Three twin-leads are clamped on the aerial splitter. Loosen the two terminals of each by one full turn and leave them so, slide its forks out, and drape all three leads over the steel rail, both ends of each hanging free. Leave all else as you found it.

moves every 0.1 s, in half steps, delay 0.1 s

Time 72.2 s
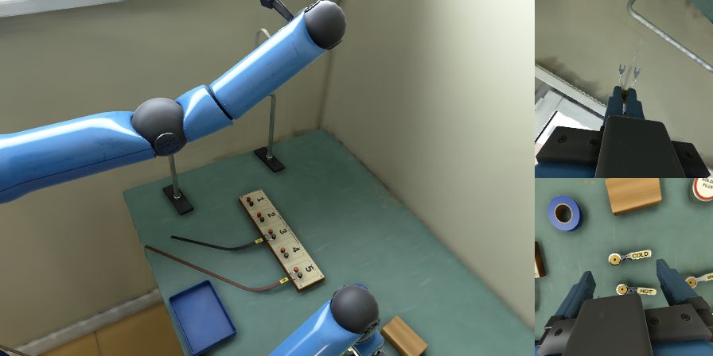C544 R556701334525596516557499418094e482683287 L506597455468553578427539444009e459601381

hold
hold
hold
hold
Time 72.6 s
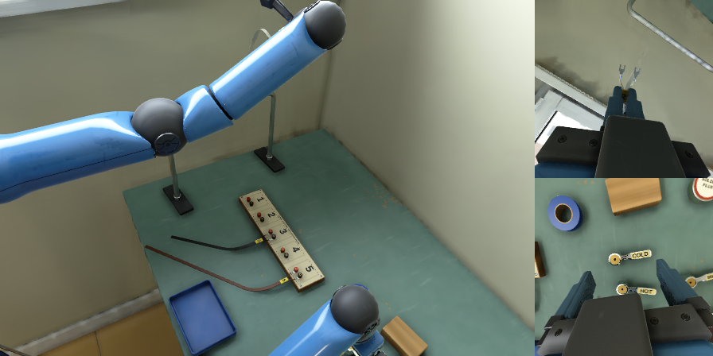C544 R556701334525596516557499418094e482683287 L506597455468553578427539444009e459601381

hold
hold
hold
hold
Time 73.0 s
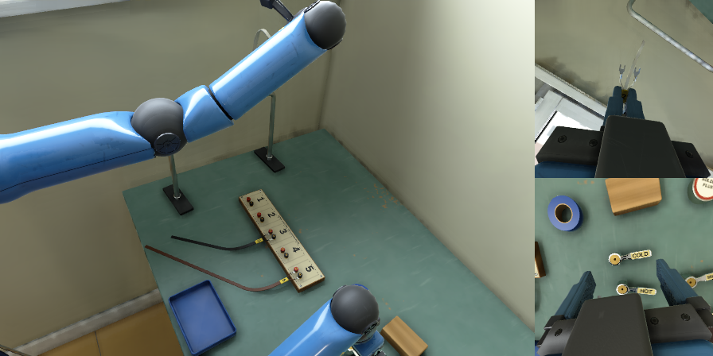C544 R556701334525596516557499418094e482683287 L506597455468553578427539444009e459601381

hold
hold
hold
hold
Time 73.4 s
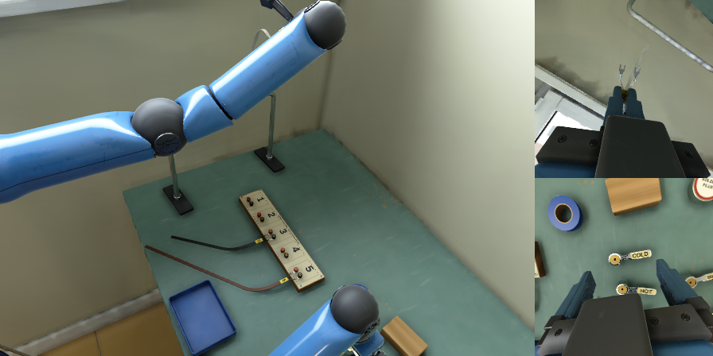C544 R556701334525596516557499418094e482683287 L506597455468553578427539444009e459601381

hold
hold
hold
hold
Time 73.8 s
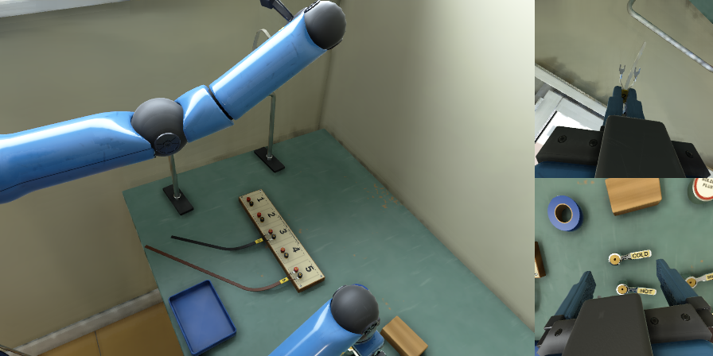C544 R556701334525596516557499418094e482683287 L506597455468553578427539444009e459601381

hold
hold
hold
hold
L487498515
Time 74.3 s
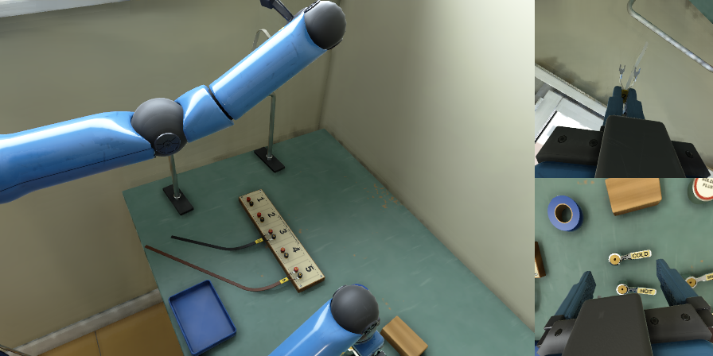C544 R556701334525596516557499418094e482683287 L506597455468553578427539444009e459601381

L475500534
L466506547
L464514550
L466534545
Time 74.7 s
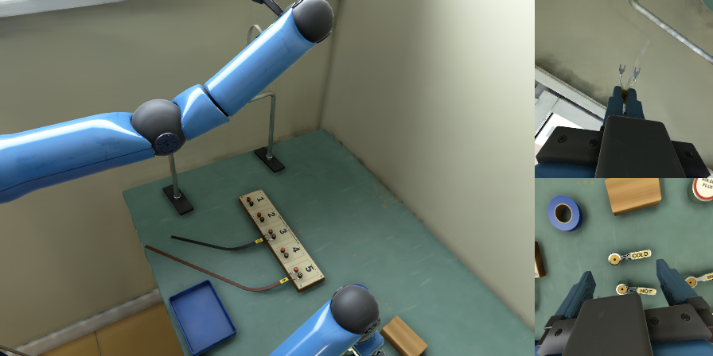C544 R556701334525596516557499418094e482683287 L500598463468553578427539444009e457604385

L475558534
L485582521
L492598509
L499606502498498499500
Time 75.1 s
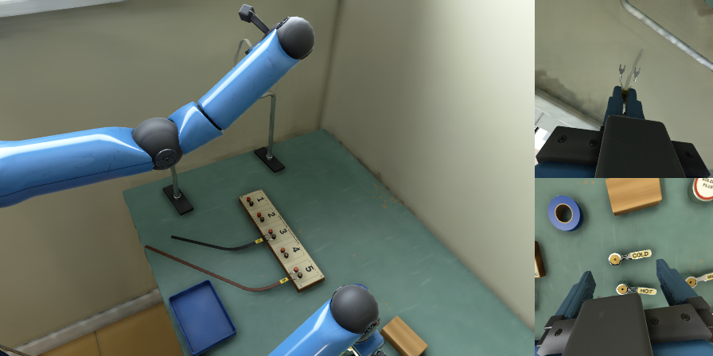C544 R556701334525596516557499418094e482683287 L496613470468553578427539444009e454617389

L504606493493498496500
L510606482488500495500
L515604476487502494500
L515598479491500495500
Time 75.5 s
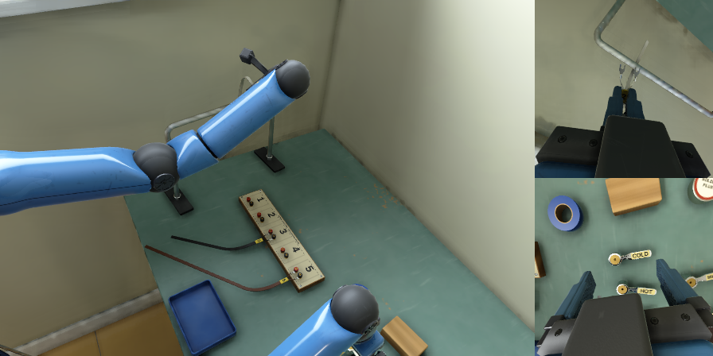C544 R556701334525596516557499418094e482683287 L497634468468557575428538441009e451630388

L511590486498500499500
L503584497507500504500
L492578509518500507500
L485566519525500510500
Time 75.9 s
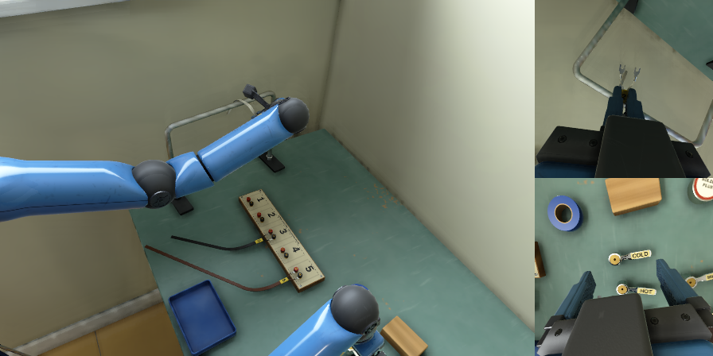C544 R556701334525596516557499418094e482683287 L499657466468557576428538441009e449639385

L481552526528502513500
L481540526525502510500
L482532522522500508500
L490518512513500506500
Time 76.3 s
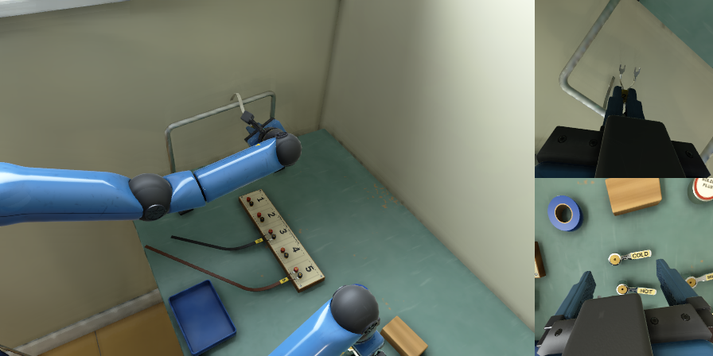C544 R556701334525596516557499418094e482683287 L495668471465538585425543450009e445647383

hold
hold
hold
hold
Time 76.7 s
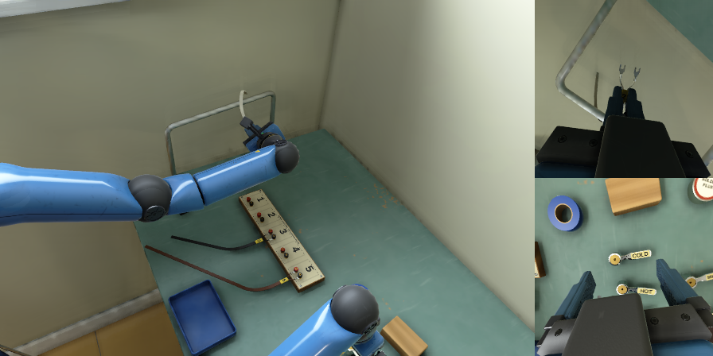C544 R556701334525596516557499418094e482683287 L494669472464534587424543452009e445648383

hold
hold
hold
hold
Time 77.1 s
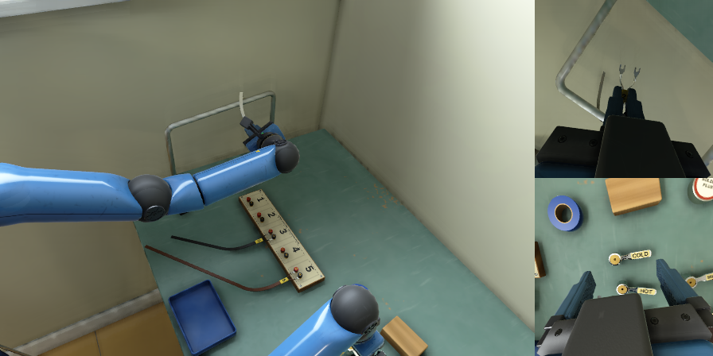C544 R556701334525596516557499418094e482683287 L494669472464534587424543451009e445648383

hold
hold
hold
hold
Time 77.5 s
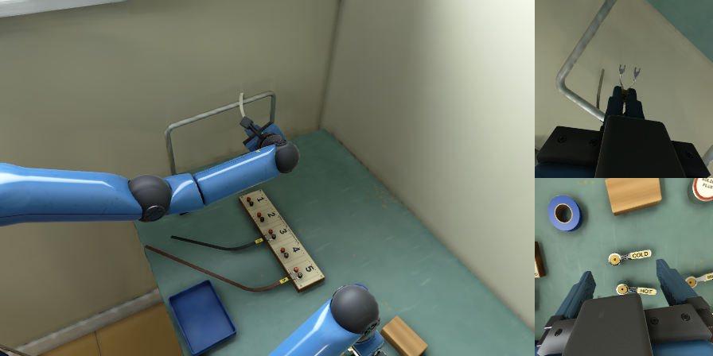C544 R556701334525596516557499418094e482683287 L494669472464534587424543451009e445648383

hold
hold
hold
hold
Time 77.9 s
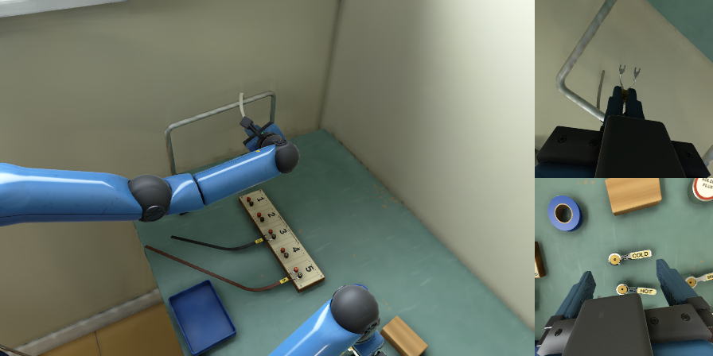C544 R556701334525596516557499418094e482683287 L494669472464534587424543451009e445648383

hold
hold
hold
L500500500500500500537
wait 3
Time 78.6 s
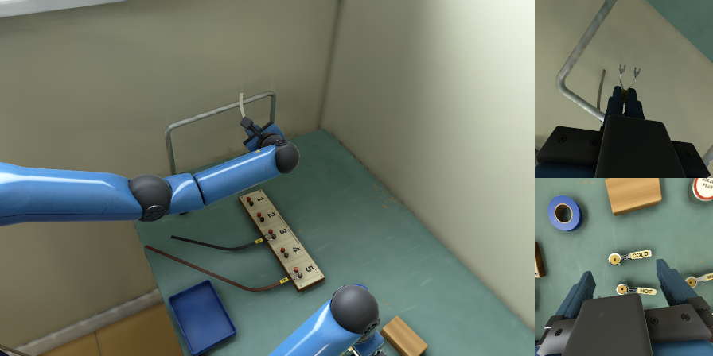C544 R556701334525596516557499418094e482683287 L494670472464534587424543451009e445648383

hold
hold
hold
hold
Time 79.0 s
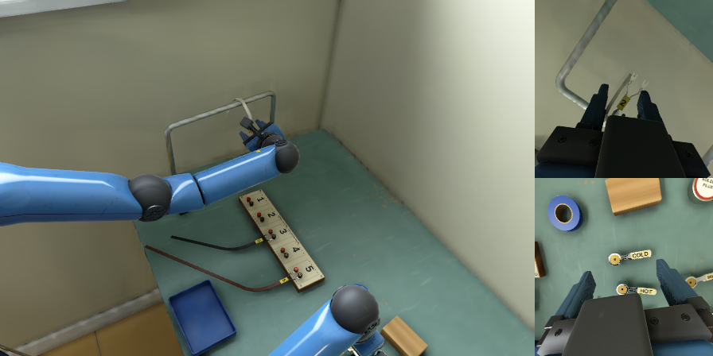C544 R556701334525596516557499418094e482683287 L494670472464534587424543451046e445648383

hold
hold
hold
L511496483
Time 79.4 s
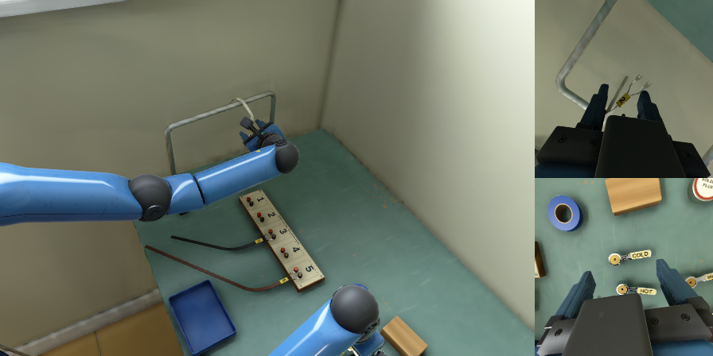C544 R556701334525596516557499418094e482683287 L494670472464534587424543451046e445648383

L524496465501500498482
L533502444498496493500
L535512433493490484500
L522530432487482469500
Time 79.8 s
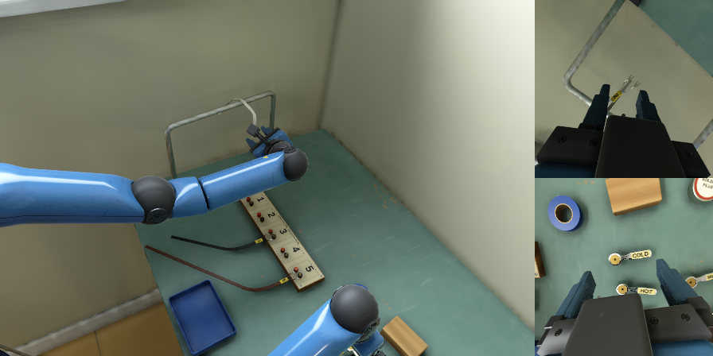C544 R556701334525596516557499418094e482683287 L499670465464536586426545450042e448646380

L507550438481474454500
L497562443476470447500
L496562442473468447500
L497560438472464449500
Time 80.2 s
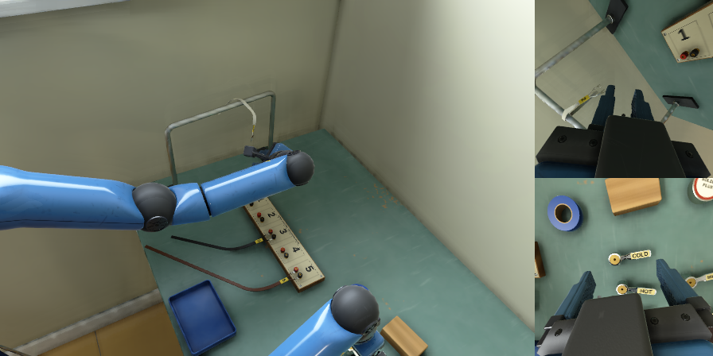C544 R556701334525596516557499418094e482683287 L501681449465561571457557430028e449647376

L499556435471462450500
L502554432468462453500
L503552427466460456500
L504548423463458460500
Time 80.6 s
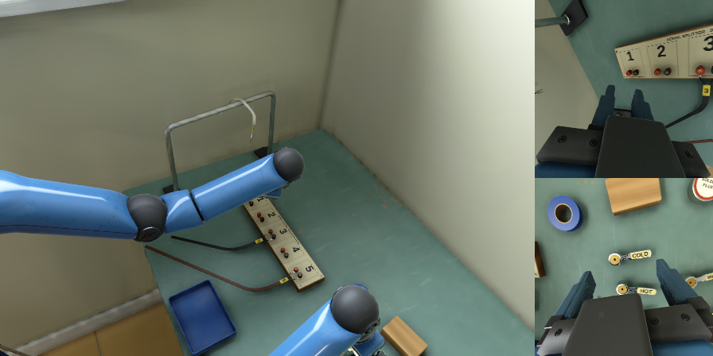C544 R556701334525596516557499418094e482683287 L502694434476586545501547412028e444654375

L504544420462458461500
L503540417460460467500
L503536420460464473500
L503536440471474479500
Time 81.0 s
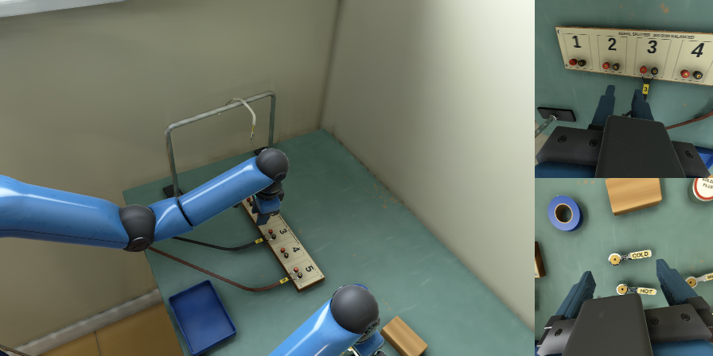C544 R556701334525596516557499418094e482683287 L503703416492599513538515409028e438662375

L501540464482484488500
L500542484489492494500
L499540494
L500538500
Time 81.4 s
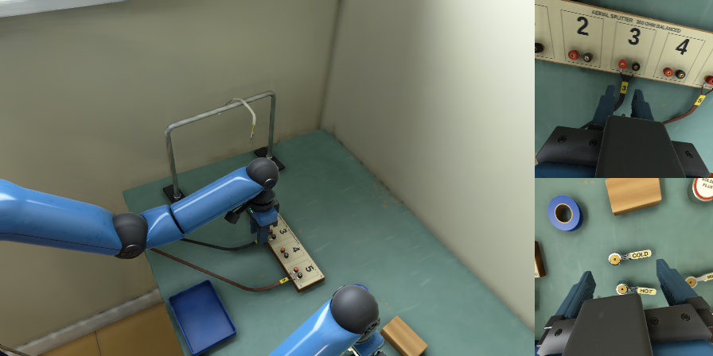C544 R556701334525596516557499418094e482683287 L503712409500600500548500412028e433667374

L500532500
L500518500
hold
hold
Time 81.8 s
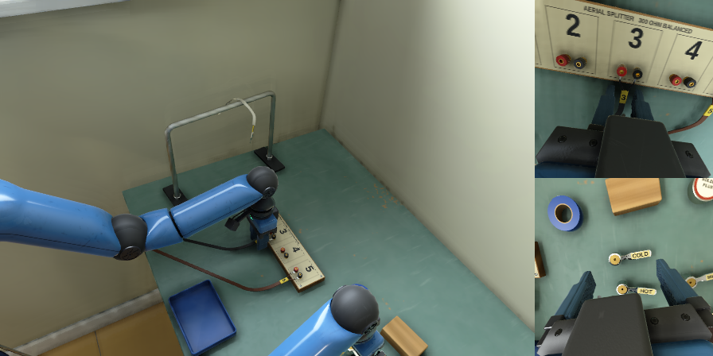C544 R556701334525596516557499418094e482683287 L503718409500600500548500412028e432668373

L498498499500500500472
hold
L500500500
hold
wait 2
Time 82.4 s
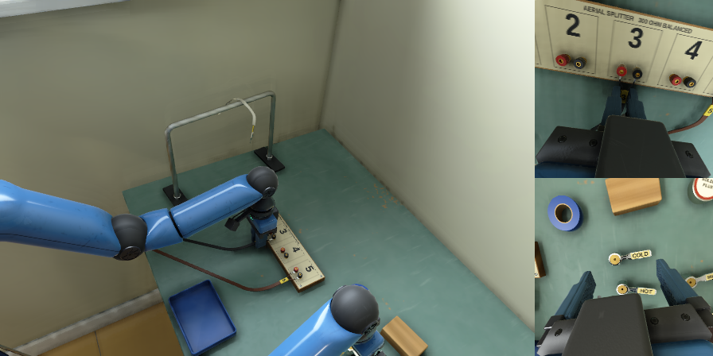C544 R556701334525596516557499418094e482683287 L503718409500600500548500412010e432668373

hold
L494498498
L489498494
L484500492
L482500490
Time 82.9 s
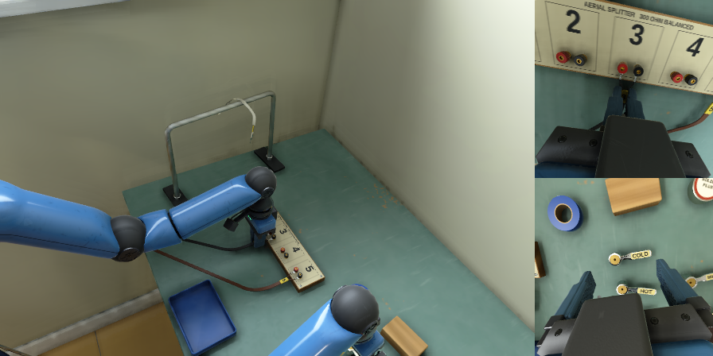C544 R556701334525596516557499418094e482683287 L502718408500600500548500412009e431669373

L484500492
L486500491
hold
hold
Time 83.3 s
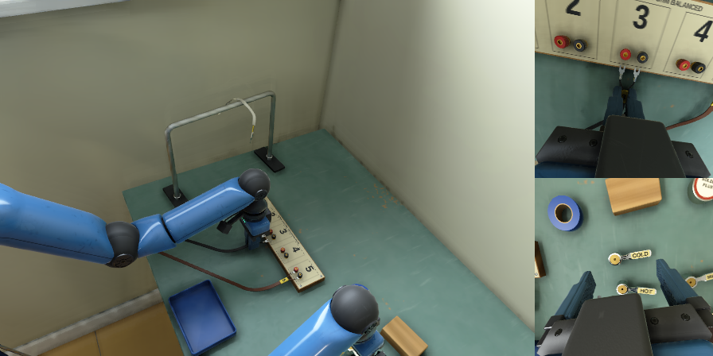C544 R556701334525596516557499418094e482683287 L498718407500600500548500412009e428673371

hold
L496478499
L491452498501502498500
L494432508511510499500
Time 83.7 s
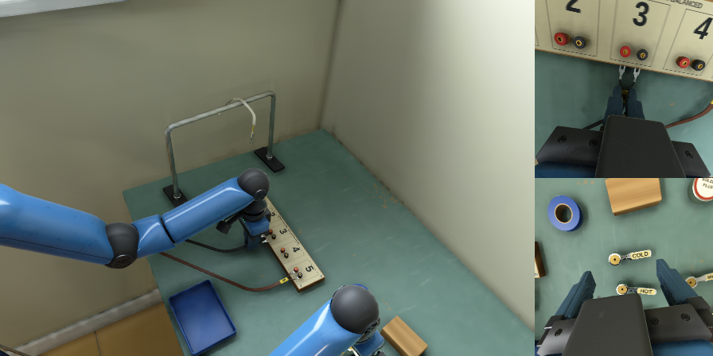C544 R556701334525596516557499418094e482683287 L498716406500600500548500412009e428673371

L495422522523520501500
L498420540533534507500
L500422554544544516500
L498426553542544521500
